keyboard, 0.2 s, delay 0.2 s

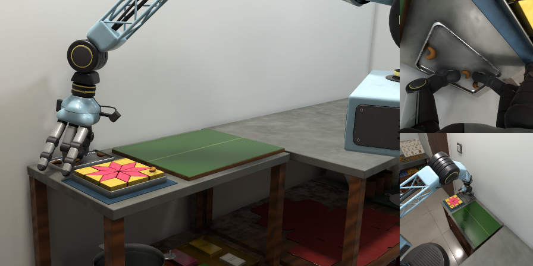R -321 384 1208, -16 99 -1, -16 -3 -99, 22, tips 0 -24 158, 30 124 157, 0 22 160, -30 124 157. Camera 1174, 1 24 97, 100 -2 0

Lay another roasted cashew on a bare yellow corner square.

> x8 thumb 0 4 0 middle 0 -5 0
